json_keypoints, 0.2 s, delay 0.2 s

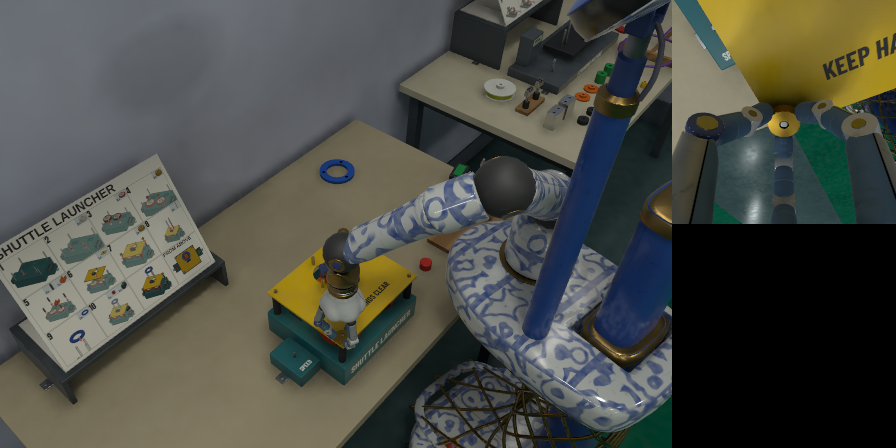R 208 422 903, -1 0 -100, -69 -73 1, 24, tips 0 -20 147, 18 10 146, -17 10 147. Base. Camera -418 936 2022, 56 -44 -70, -62 -78 0
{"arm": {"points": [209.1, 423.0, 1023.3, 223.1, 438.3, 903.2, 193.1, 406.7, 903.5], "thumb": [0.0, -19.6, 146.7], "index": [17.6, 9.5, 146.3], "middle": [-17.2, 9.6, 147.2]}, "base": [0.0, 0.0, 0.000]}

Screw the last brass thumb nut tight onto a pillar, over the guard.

{"arm": {"points": [206.9, 423.8, 1021.9, 205.1, 447.8, 901.6, 208.3, 397.4, 902.1], "thumb": [0.0, -23.7, 146.8], "index": [21.3, 11.4, 146.7], "middle": [-20.2, 11.7, 147.3]}}
